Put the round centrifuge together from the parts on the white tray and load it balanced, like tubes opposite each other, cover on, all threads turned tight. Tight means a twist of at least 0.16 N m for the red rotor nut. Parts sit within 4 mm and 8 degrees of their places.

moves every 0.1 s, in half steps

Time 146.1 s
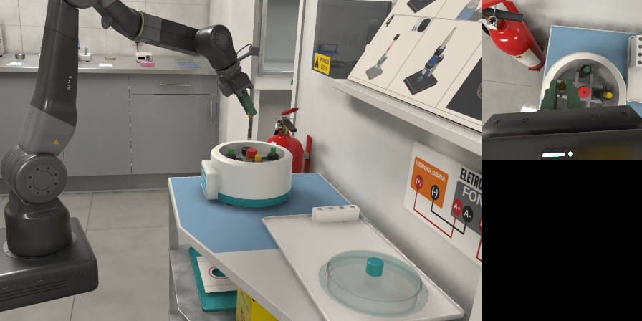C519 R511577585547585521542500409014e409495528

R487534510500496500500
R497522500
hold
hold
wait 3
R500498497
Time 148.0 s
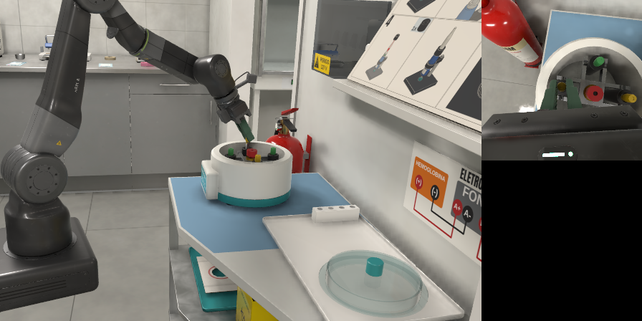C519 R511596585547585522543500410014e415497533

R498532499
R498520499
R497510497
hold
hold
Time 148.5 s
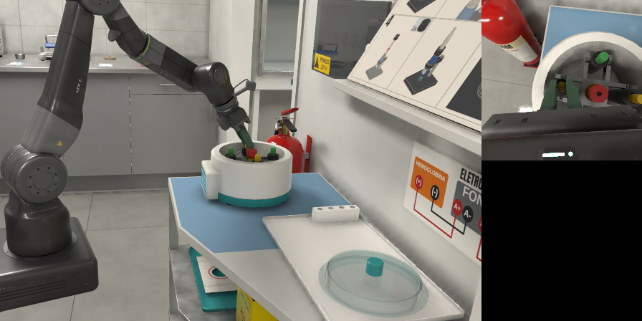C519 R511600585547585522543500410014e417498535

hold
R498500499500500503510
hold
R498500499500500500500
hold
hold
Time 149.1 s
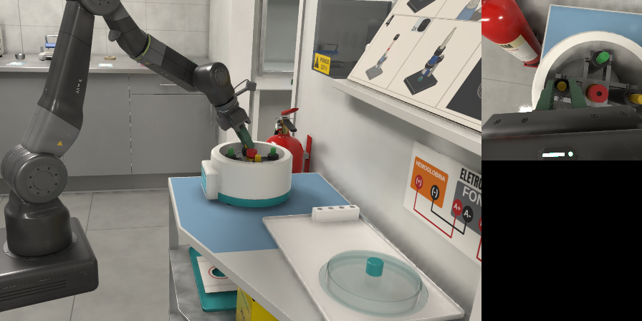C519 R511600585547585522543500410024e417498535

hold
hold
R500472497
R504448490500502500500
R514448462500508500500
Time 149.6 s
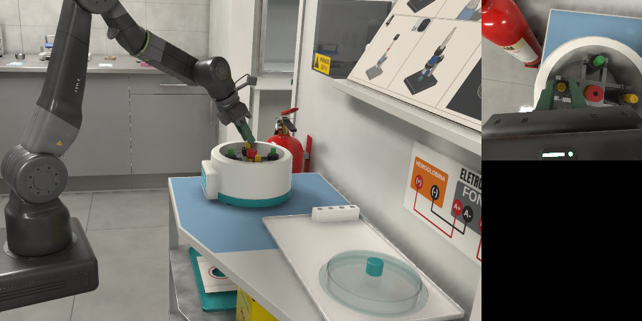C519 R512594584547585522542500409024e415497533

R528464437499514502500
R540478413499520502500
R545486402499522502503
R548492396500522500500
R546496394498522499506
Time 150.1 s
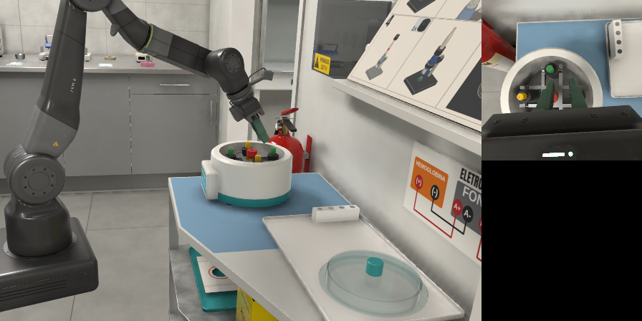C519 R522589561549586513526500403025e416496526

R546498394497524500500
R548500396497524500504
R549502397498522499500
R546504397498522499505
R546504397497522497500
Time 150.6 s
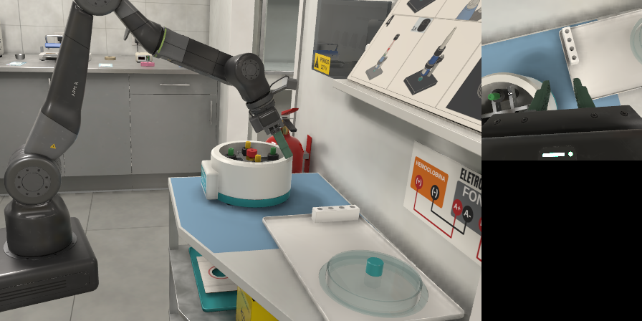C519 R535589533551586502505499400039e424498521

R546508397497520497504
R546508397498520496500
R546508397498520496503
R546508397498518496500
R546510397500518494500
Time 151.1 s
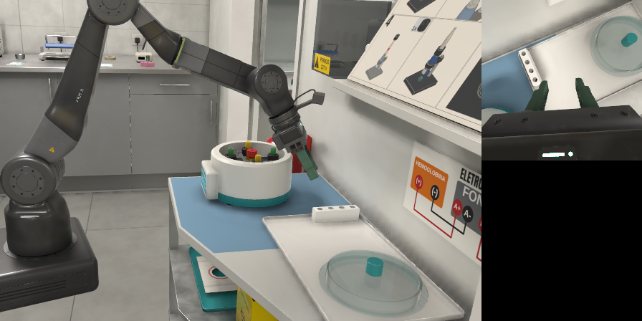C519 R549592505552585491487498401046e435502515

R545512399498518493500
R545512399498518493500
R545514399500516494500
R545516399500514494500
R545520402498514493500
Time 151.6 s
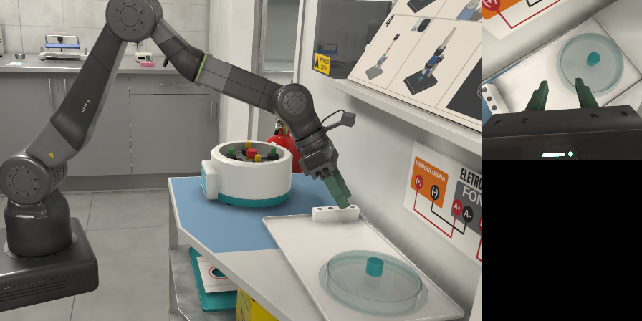C519 R562596476554582483472499404046e448510506

R544524403498514493500
R540528408500512494500
R535534417500510494500
R524538444498508496500
R512536474
